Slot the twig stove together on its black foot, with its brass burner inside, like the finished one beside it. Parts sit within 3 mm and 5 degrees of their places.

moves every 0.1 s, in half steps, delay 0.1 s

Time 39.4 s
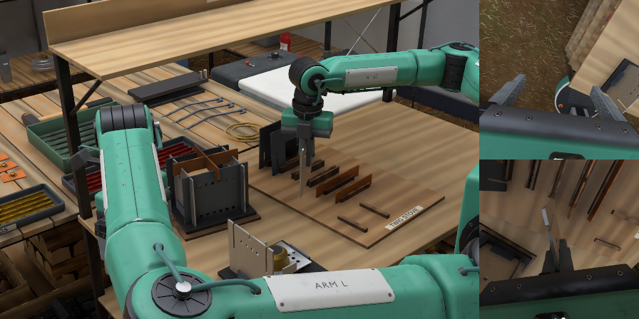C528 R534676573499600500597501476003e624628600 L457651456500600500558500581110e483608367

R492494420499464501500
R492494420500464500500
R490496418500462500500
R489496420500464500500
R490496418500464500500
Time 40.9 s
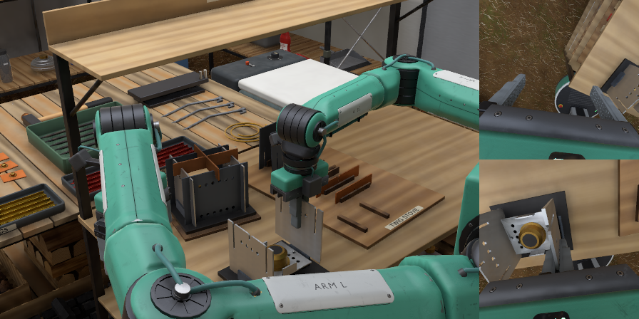C528 R526678516499600499579501561003e590629584 L457651455501600500558500581110e483608367

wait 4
R504496501
hold
hold
hold
R503504503
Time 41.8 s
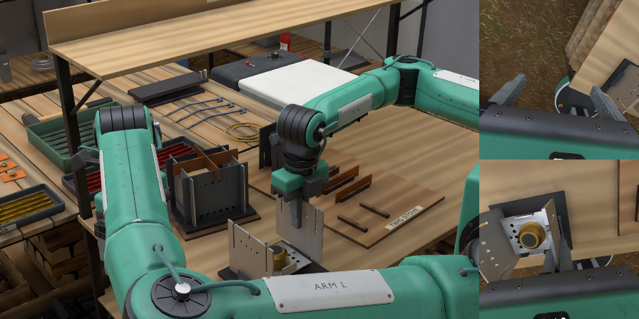C528 R526678516499600499579501561003e590629584 L457651455501600500558500581110e483608367

R503510503
R503512503
R501512501
R503514500
R503516500
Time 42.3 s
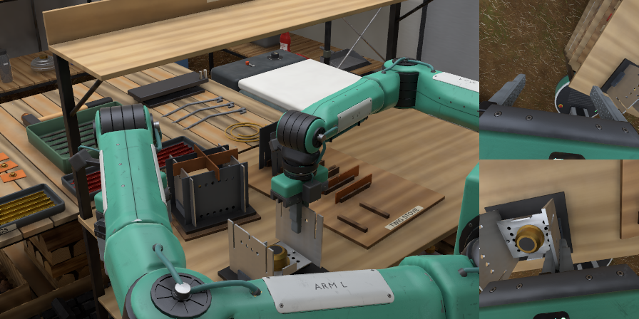C528 R526682516499600499579501561003e590631584 L457651455501600500558500581110e483608367

R503516500
R503512500
R503508500
R503506500
R503502500
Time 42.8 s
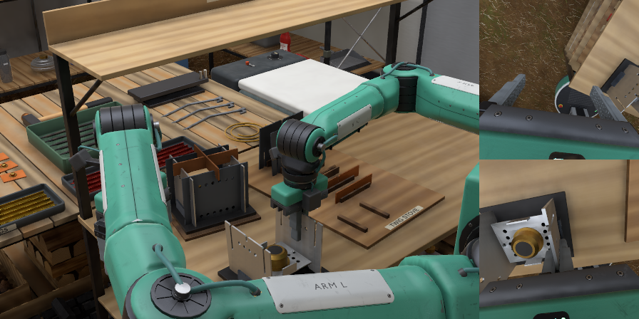C528 R526687516499600499579501561003e590633584 L457651455501600500558500581110e483608367

hold
hold
R503502500501500501517
hold
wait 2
R503486500
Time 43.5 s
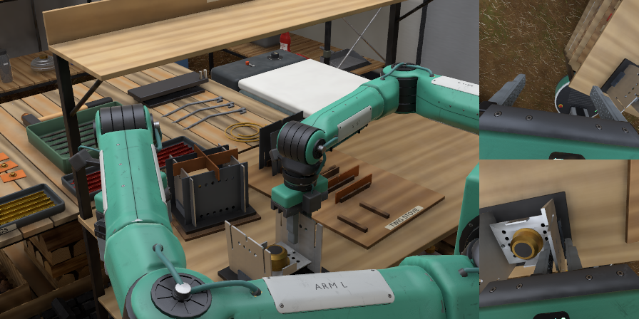C528 R526687516499600500579501561020e590633584 L457651455501600500558500581110e483608367

R503464500
R503440500
R501420501
R503416503499502501500
R502430507499508499500
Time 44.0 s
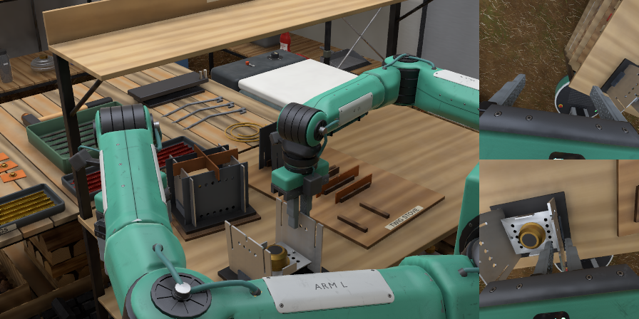C528 R526675516499600500579501561020e590627584 L457651455501600500558500581110e483608367

R500444520499518499500
R498454540500526500500
R495464559500532500510
R494478572500536500500
R493492579500536500500
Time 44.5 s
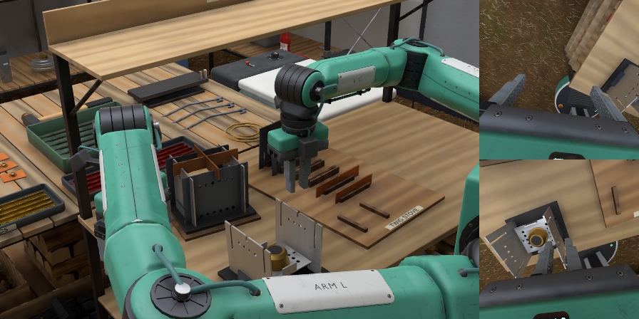C528 R525660524499600499589501545027e594620586 L457651455501600500558500581110e483608367

R491502581500536500500
R491510581500536500500
R491516578500536500500
R491522578500538500500
R490528577500538500500
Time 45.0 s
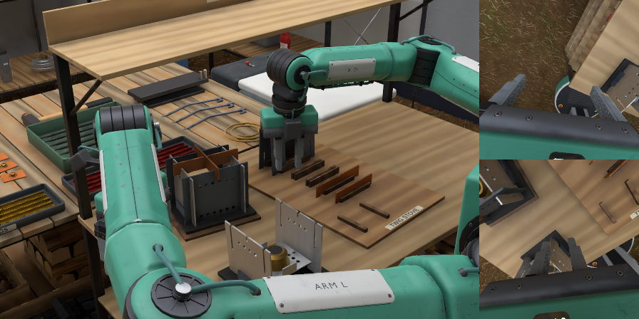C528 R522662546499600499599501512030e603621592 L457651455501600500558500581110e483608367

R490530574500536500500
R490532574501536501500
R490532574501536501500e511508505
R490532574500536500500
R488530572500536500500
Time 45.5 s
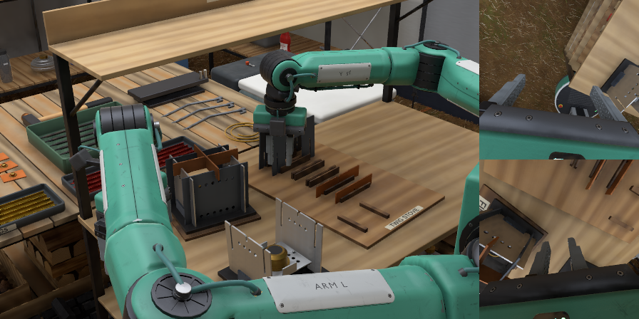C528 R518671567499600499597501476030e608625594 L457651455500600500558500581110e483608367

R488532572501538501500
R487530574501538501500
R487530574500536500500
R488528572500534500500
R488524569501532501500
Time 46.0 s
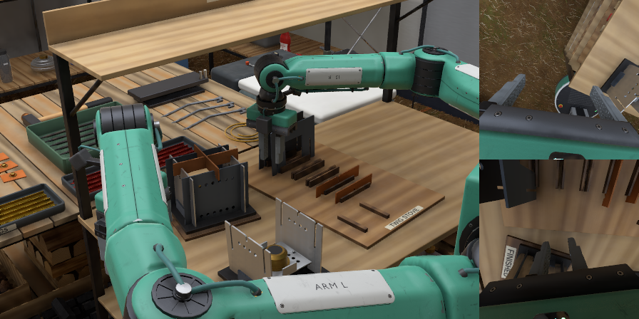C528 R514679588499600499582500443030e608629594 L457651455500600500558500581110e483608367

R490520560501528501500
R492514543501522501500
R495508523501512501500
R499502507
R501498501
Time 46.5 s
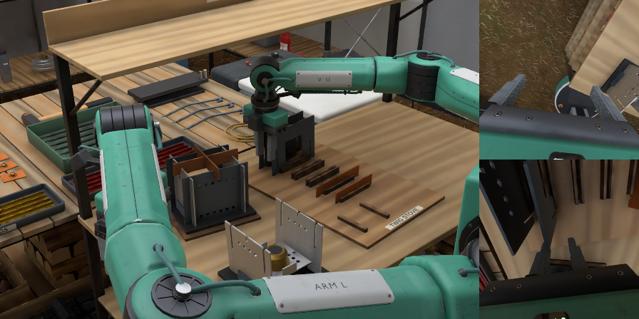C528 R511685602499600499567500426030e606631593 L457651456500600500558500581110e483608367

R503496500500500500500
hold
R506498503
R513498507
R527500518
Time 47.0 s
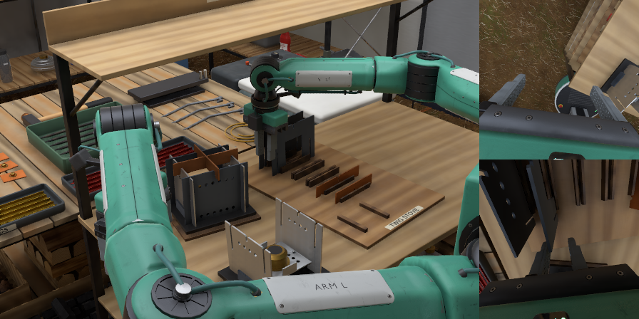C528 R512685603499600499567500426030e606631593 L457651455501600500558500581110e483608367

R543504533
R553506546500502500500
R557506550
R553506546
R540504533
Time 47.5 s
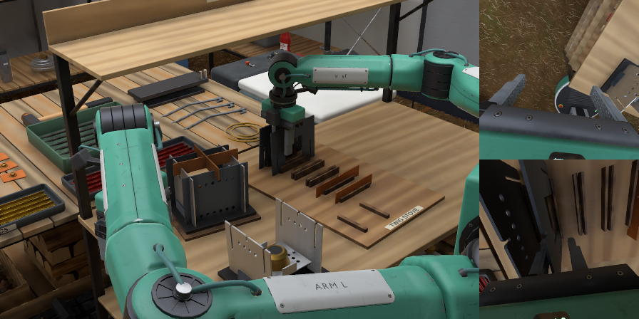C528 R524686614498600499566500425030e616632597 L457651456501600500558500581110e483608367

R524502518
R510500507
hold
R501498499
R501498499500500500470
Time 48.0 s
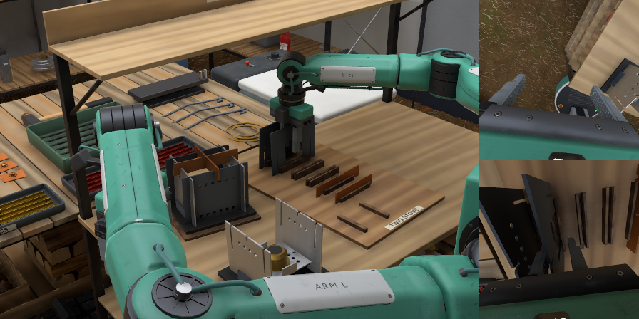C528 R528687617499600499567500425030e621632599 L457651456501600500558500581110e483608367

hold
hold
hold
R501490499
R501478499
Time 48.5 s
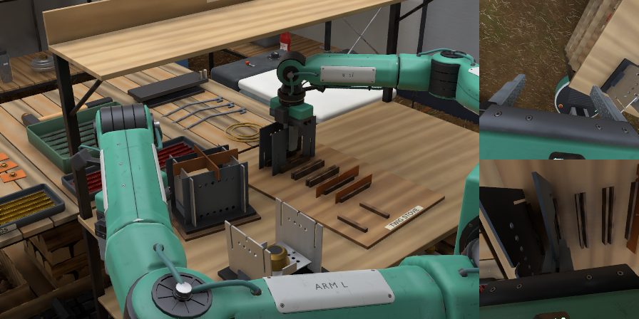C528 R528687617499600499567500425003e621632599 L457651456500600500558500581110e483608367

R501466499
R504462499
R504468499
R501482499
hold
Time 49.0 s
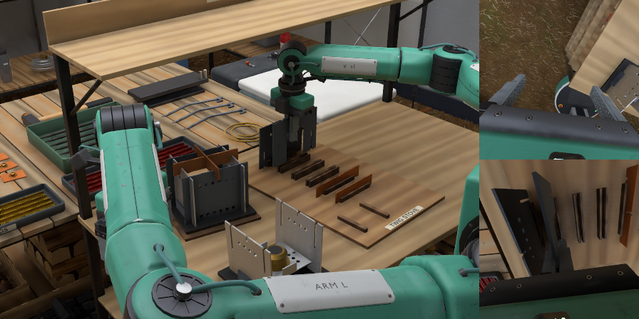C528 R529680617499600499567500425003e621629599 L457651456500600500558500581110e483608367

hold
hold
hold
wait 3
R504494476
R509492450
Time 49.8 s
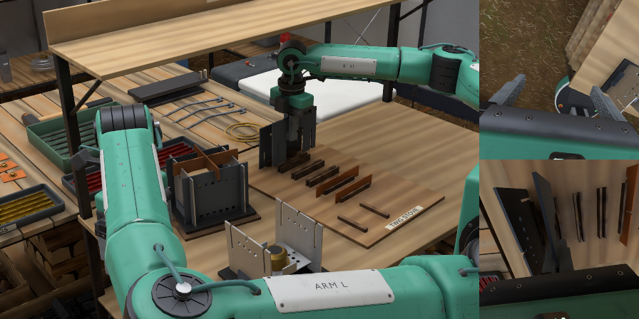C528 R529680617499600499566500425003e621629599 L457651456501600500558500581110e483608367

R513486426
R514480408500502500500
R513474398
R511470394499502499500
R510462395
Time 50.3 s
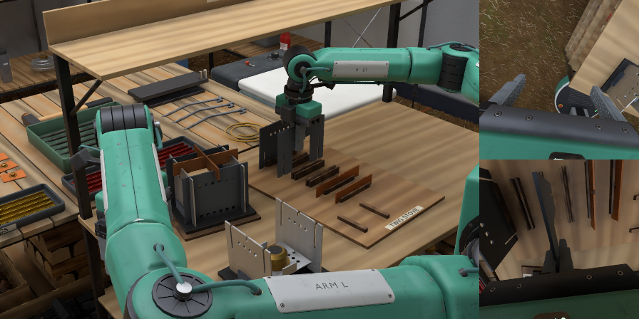C528 R531676594498600499566501425003e625628600 L457651456501600500558500581110e483608367

R508456397499502499500e480480495
R507450398e474472492
R503446400500502500500
R499444404
R496440404
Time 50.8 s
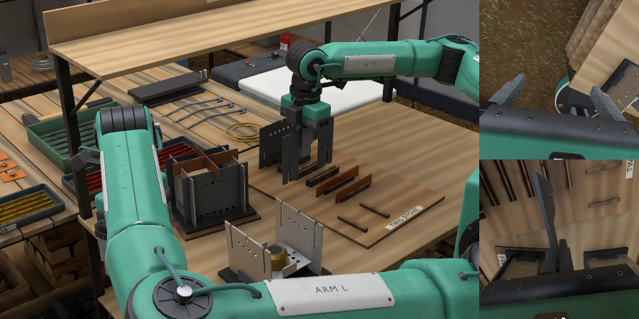C528 R532664566499600499564500423003e621623599 L457651455501600500558500581110e483609367

R493444401499502499500
R490450401
R486458400500502500500
R483468397500502500500
R483476394500502500500
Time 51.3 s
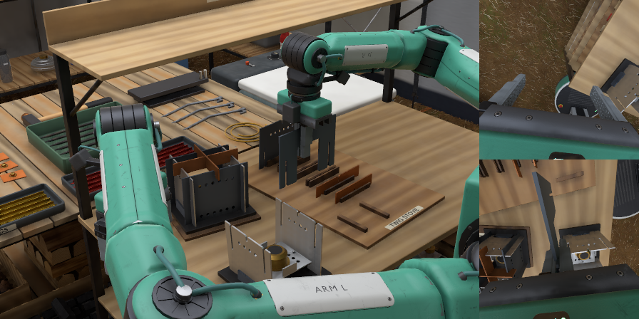C528 R529651538500600499563499422003e606615592 L457651455501600500558500581110e483609367

R480486394500502500500
R477496394
R477504394500502500500
R479510398
R480512411
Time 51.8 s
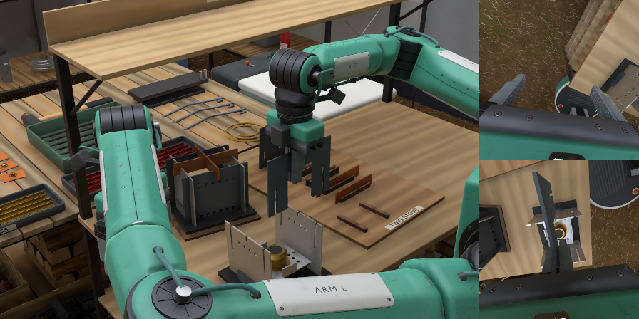C528 R522650509500600499562499421003e586611579 L457651455501600500558500581110e483609367

R485512432
R491508455e473500474
R498502479e486498486
Re496498496
hold
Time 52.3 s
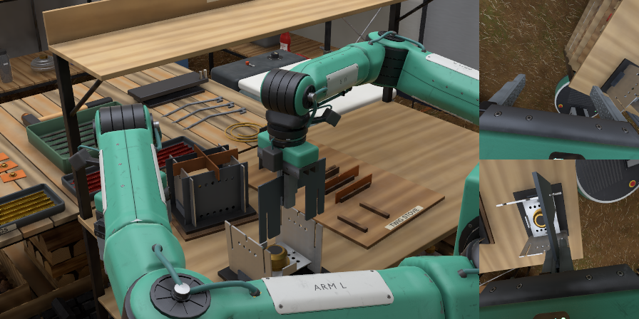C528 R518653495500600499561499421003e575611569 L457651455501600500558500581110e483608367

hold
hold
R503496500
hold
R503496503
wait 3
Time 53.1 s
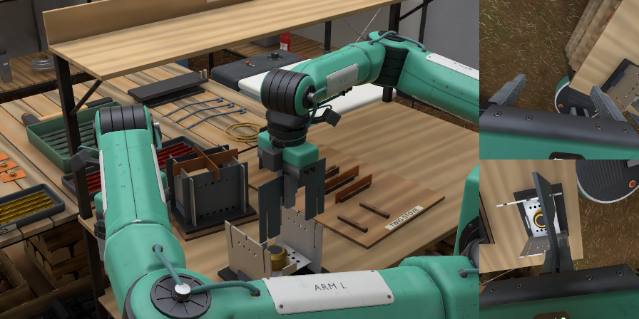C528 R518653495500600499562499421003e575611569 L457651455501600500558500581110e483608367

R503506497500502500500
R500514494500502503500
R500518497
R503518500
R504524501497500503500
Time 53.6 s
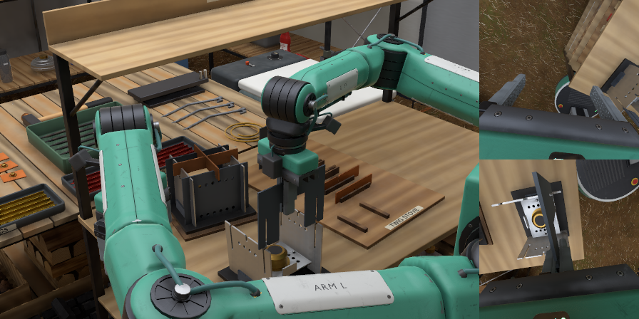C528 R518657495499600499561500421003e575612569 L457651455501600500558500581110e483608367

R504532501496500504500
R506540503494500506500
R506540503494500506500
R504530501
R503520500
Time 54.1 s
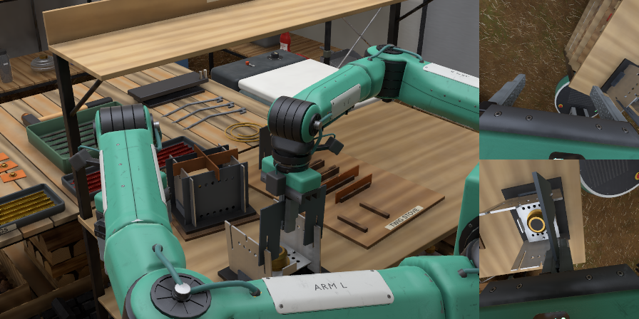C528 R519668495495600495561499421003e577619572 L457651455501600500558500581110e483608367

R503514500
R504514499
R503508500
R501500499
hold
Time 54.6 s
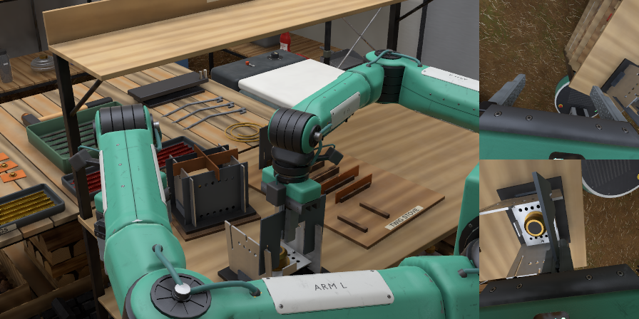C528 R518672495495600495561499421003e577622572 L457651455501600500558500581110e483608367

R501498499
R501506499501502499500
R500516497504502496500
R500524497506500494500
R501530499504500493500
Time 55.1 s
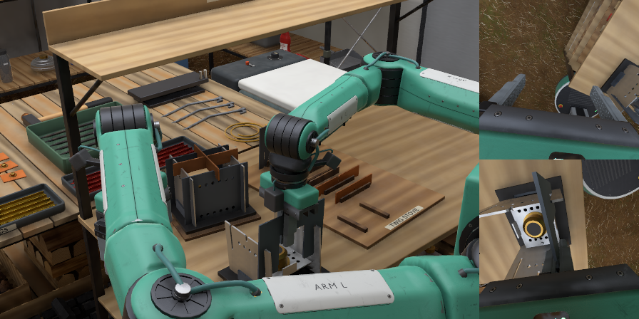C528 R518675494497600497561500420003e575623571 L457651455501600500558500581110e483608367

R503536500
R504538501500500500500
R503530500
R503522500
R503514500
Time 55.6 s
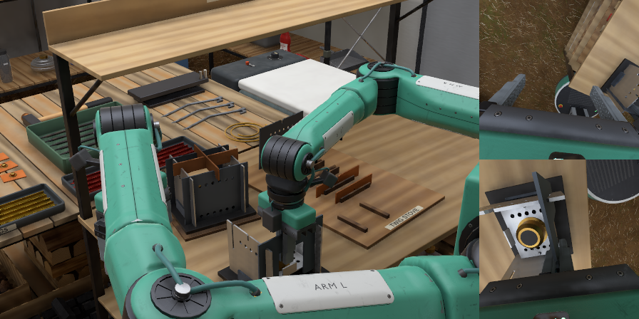C528 R518685494499600499561499421003e574627570 L457651455501600500558500581110e483608367

R503510500
hold
hold
R501496501
R503494503
hold
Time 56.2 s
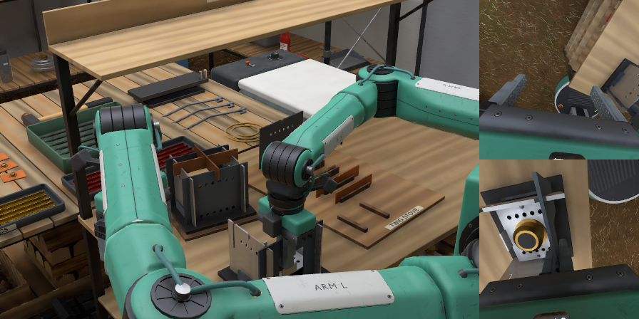C528 R518687494499600498561499421003e574629570 L457651455501600500558500581110e483608367

R501496501500500500517
hold
R503498500
hold
R503496500
